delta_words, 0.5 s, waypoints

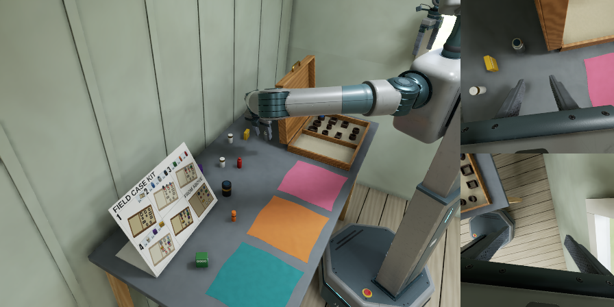R 1028 644 1761, 0 100 0, 81 0 59, 128. L 164 920 1357, 23 92 31, 83 -3 -55, 56. Base. Camera 1045, 0 61 80, 100 0 0

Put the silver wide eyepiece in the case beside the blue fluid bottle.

R right 0 tipaway 0 L left 31 down 12 away 50 tipaway 3 cw 22 tipright 1 open 2 B500500500
